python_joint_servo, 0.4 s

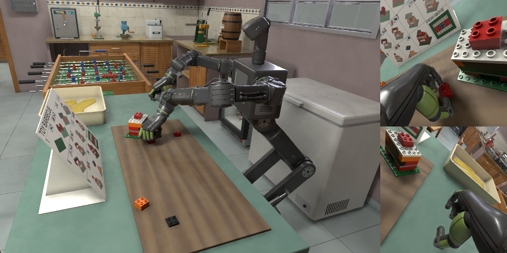R joints 95 52 -90 119 61 -75 65, 488 -174 88, 1 -1 -100, 99 10 0, 27, tips 16 18 106, 17 76 108, 6 43 74, -10 40 66, -21 39 60. L joints 101 31 -113 99 59 -75 101, 559 154 16, 0 -1 -100, -90 -43 1, 17, tips 17 -23 106, 17 -66 107, 7 -44 72, -10 -40 64, -21 -39 58. Torso joints 346. Base. Camera 606 1221 581, -19 -89 -42, -98 19 4
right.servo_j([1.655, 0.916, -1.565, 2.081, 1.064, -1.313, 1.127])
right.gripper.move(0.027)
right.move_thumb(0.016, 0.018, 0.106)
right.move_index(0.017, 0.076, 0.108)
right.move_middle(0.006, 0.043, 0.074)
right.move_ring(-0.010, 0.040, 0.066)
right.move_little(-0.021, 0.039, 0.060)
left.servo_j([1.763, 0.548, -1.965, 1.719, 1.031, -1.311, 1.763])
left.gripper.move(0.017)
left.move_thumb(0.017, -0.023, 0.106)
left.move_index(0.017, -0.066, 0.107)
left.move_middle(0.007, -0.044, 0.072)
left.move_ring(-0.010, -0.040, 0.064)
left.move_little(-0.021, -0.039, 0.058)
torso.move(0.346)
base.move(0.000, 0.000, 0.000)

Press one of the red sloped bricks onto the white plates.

right.move_thumb(0.016, 0.017, 0.106)
right.move_middle(0.006, 0.044, 0.074)
left.servo_j([1.788, 0.554, -1.945, 1.725, 1.058, -1.332, 1.741])
left.gripper.move(0.001)
left.move_thumb(0.017, -0.033, 0.104)
left.move_index(0.019, -0.057, 0.104)
left.move_middle(0.007, -0.044, 0.068)
left.move_ring(-0.010, -0.040, 0.060)
left.move_little(-0.021, -0.040, 0.055)
